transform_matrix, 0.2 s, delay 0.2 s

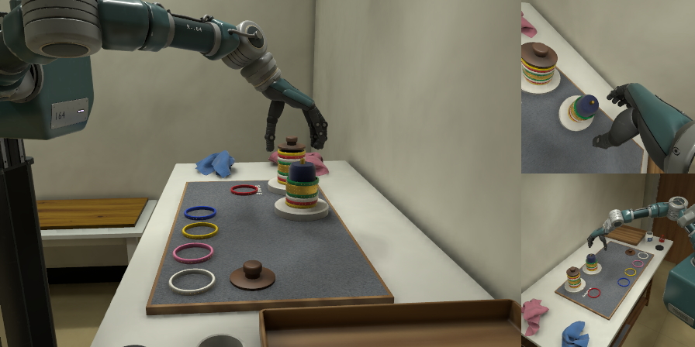R 632 4 179, 2 -1 -100, 88 47 1, 82, tips 15 -2 125, 21 96 125, 4 96 126, -12 96 122, -27 95 107. Camera 760 -872 361, -21 94 -27, 98 22 0
matrix: -0.466 0.884 0.023 0.632 0.884 0.467 -0.013 0.004 -0.022 0.014 -1.000 0.179; gripper: 0.082; thumb: 0.015 -0.002 0.125; index: 0.021 0.096 0.125; middle: 0.004 0.096 0.126; ring: -0.012 0.096 0.122; little: -0.027 0.095 0.107

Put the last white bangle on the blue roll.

matrix: -0.302 0.953 0.017 0.601 0.953 0.302 -0.019 -0.089 -0.023 0.011 -1.000 0.150; gripper: 0.083; middle: 0.004 0.095 0.125; little: -0.027 0.097 0.106
